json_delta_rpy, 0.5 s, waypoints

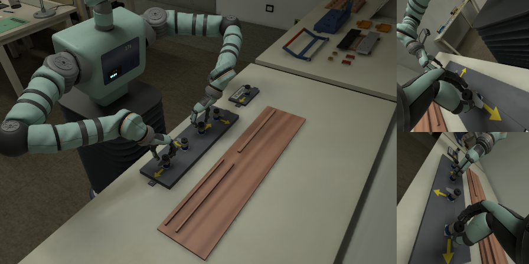R 433 -158 57, -1 -2 -100, 55 83 -2, 30, tips 13 18 104, 20 61 105, 6 60 105. L 436 58 59, 0 1 -100, 30 95 1, 29, tips 13 -19 104, 20 -61 105, 5 -60 105. Base. Camera 991 -681 795, -47 60 -65, 81 58 -5

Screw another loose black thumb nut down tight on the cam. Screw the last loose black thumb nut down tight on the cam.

{"right": {"position": {"x": 3.7, "y": -0.3, "z": 1.9}, "rotation": {"roll": 0.9, "pitch": -0.3, "yaw": 54.6}, "grip": 0.38, "thumb": {"thumb_x": -0.1, "thumb_y": 0.4, "thumb_z": 0.7}, "index": {"index_x": 0.0, "index_y": -0.8, "index_z": 0.0}, "middle": {"middle_x": 0.0, "middle_y": 0.8, "middle_z": 0.8}}, "left": {"position": {"x": -1.4, "y": -1.2, "z": -0.4}, "rotation": {"roll": -0.1, "pitch": 0.3, "yaw": 55.2}, "grip": 0.37, "thumb": {"thumb_x": 0.0, "thumb_y": 1.0, "thumb_z": 1.0}, "index": {"index_x": -0.8, "index_y": 0.6, "index_z": 0.0}, "middle": {"middle_x": 0.0, "middle_y": 0.7, "middle_z": -0.1}}, "base": {"forward": -0.2, "left": 0.1, "turn_left": 0.0}}
